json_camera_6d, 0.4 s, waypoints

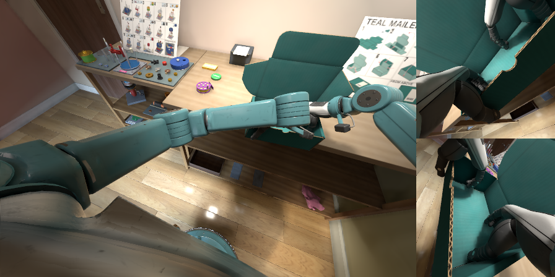R 337 -46 542, 0 58 82, -57 -67 47, 78, tips 18 2 125, 21 94 125, 5 96 125. L 171 -37 521, -22 53 82, -19 80 -56, 61, tips 15 -9 124, 22 -84 125, 7 -85 126. Base. Camera 1230, 0 -58 -81
{"right": {"position": [0.337, -0.046, 0.542], "rotation": [-0.823, 0.463, -0.329, -0.568, -0.674, 0.472], "gripper": 0.078, "thumb": [0.018, 0.002, 0.125], "index": [0.021, 0.094, 0.125], "middle": [0.005, 0.096, 0.125]}, "left": {"position": [0.171, -0.037, 0.521], "rotation": [0.956, 0.283, 0.075, -0.193, 0.803, -0.564], "gripper": 0.061, "thumb": [0.015, -0.009, 0.124], "index": [0.022, -0.084, 0.125], "middle": [0.007, -0.085, 0.126]}, "base": [0.000, 0.000, 0.000]}

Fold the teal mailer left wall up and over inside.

{"right": {"position": [0.343, -0.033, 0.553], "rotation": [-0.823, 0.459, -0.334, -0.568, -0.671, 0.477], "gripper": 0.079, "thumb": [0.015, 0.000, 0.124], "index": [0.021, 0.094, 0.125], "middle": [0.004, 0.094, 0.125]}, "left": {"position": [0.169, -0.052, 0.504], "rotation": [0.922, 0.387, -0.025, -0.346, 0.791, -0.504], "gripper": 0.082, "thumb": [0.015, 0.002, 0.124], "index": [0.022, -0.094, 0.125], "middle": [-0.004, -0.095, 0.124]}, "base": [0.000, 0.000, 0.001]}
